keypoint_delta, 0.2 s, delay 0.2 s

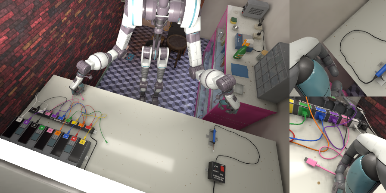R -519 1096 653, 0 99 -14, -78 -9 -62, 0, tips 25 51 133, 28 65 135, 8 56 78. L 611 901 426, 1 100 0, -84 1 54, 3, tips 24 -41 133, 27 -75 135, 9 -55 93. Base. Camera 1102, 4 86 50, 100 -5 0

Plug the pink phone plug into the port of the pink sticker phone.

R497504502503501502496500497t499489500i499512500m500498511 L500500500504501497496501502t500500501i500500501m500500501 B500500500
